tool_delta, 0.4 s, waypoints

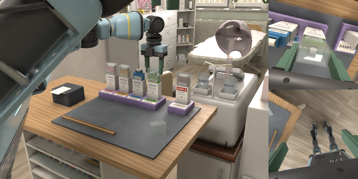R 56 28 529, 0 100 0, 17 0 -99, 110. L 78 360 1129, 0 100 0, 83 0 -56, 58. Base. Camera 534, -1 37 93, 100 4 0

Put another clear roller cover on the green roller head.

R500500500 L500500511500500500498 B500500500
